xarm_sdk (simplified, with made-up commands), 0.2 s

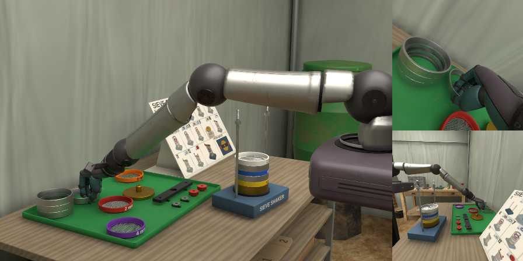R 841 44 27, 26 -5 -97, 95 -17 26, 2, tips 16 37 124, 21 56 125, 4 52 125, -13 53 122, -28 51 109. Base. Camera -113 1058 551, 48 -84 -23, -87 -50 0
arm.set_servo_cartesian([841.4, 43.8, 27.2, 164.9, 0.0, 79.6])
arm.set_gripper_position(14)
arm.move_thumb(15.6, 37.3, 123.8)
arm.move_index(21.2, 55.9, 125.3)
arm.move_middle(3.9, 51.8, 124.6)
arm.move_ring(-12.7, 53.3, 122.4)
arm.move_little(-27.9, 51.5, 109.4)
base.move(0.0, 0.0, 0.0)

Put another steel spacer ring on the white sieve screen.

arm.set_servo_cartesian([841.4, 43.8, 45.1, 164.8, -0.1, 79.6])
arm.set_gripper_position(0)
arm.move_thumb(15.6, 46.3, 121.8)
arm.move_index(20.3, 47.8, 122.6)
arm.move_middle(3.9, 50.8, 124.6)
arm.move_ring(-12.3, 50.6, 121.5)
arm.move_little(-27.9, 50.0, 109.4)
base.move(-0.1, 0.1, 0.0)
